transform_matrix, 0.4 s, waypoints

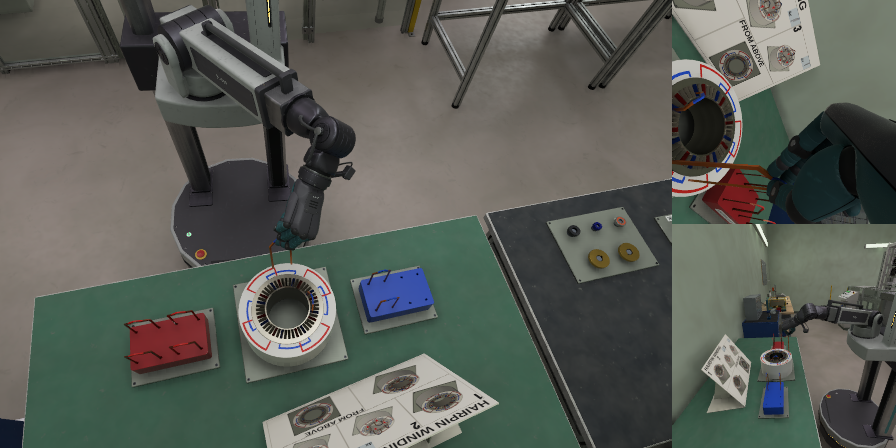R 588 181 293, 5 -61 -79, 100 4 3, 0, tips 15 40 122, 23 53 121, 6 54 123, -8 29 71, -16 30 62. Base. Camera 979 183 1081, -46 12 -88, 12 99 7
matrix: -0.019 0.999 0.047 0.588 0.793 0.044 -0.607 0.181 -0.609 0.026 -0.793 0.293; gripper: 0.000; thumb: 0.015 0.040 0.122; index: 0.023 0.053 0.121; middle: 0.006 0.054 0.123; ring: -0.008 0.029 0.071; little: -0.016 0.030 0.062
base: 0.000 0.000 0.000

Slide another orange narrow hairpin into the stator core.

matrix: -0.013 0.999 0.030 0.588 0.789 0.029 -0.614 0.180 -0.615 0.016 -0.789 0.285; thumb: 0.017 0.057 0.114; index: 0.022 0.046 0.118; middle: 0.005 0.047 0.119; ring: -0.008 0.029 0.069; little: -0.015 0.030 0.064
